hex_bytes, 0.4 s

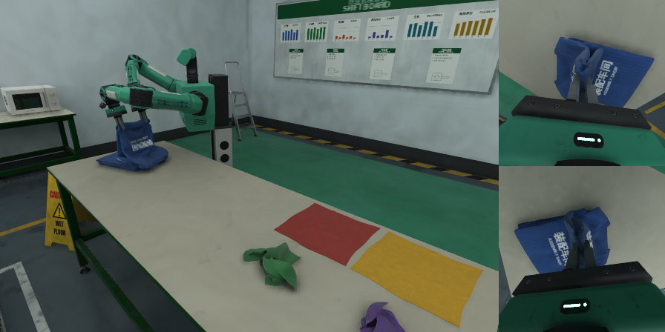R -664 417 1797, 21 97 -8, 91 -23 -35, 9. L -735 414 1613, 22 97 -8, -91 23 35, 9. Base. Camera 1459, 0 37 93, 100 0 0

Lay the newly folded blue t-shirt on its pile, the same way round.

8007A08307E97FD7EBF327FA85C83281B8057FCF26800800800
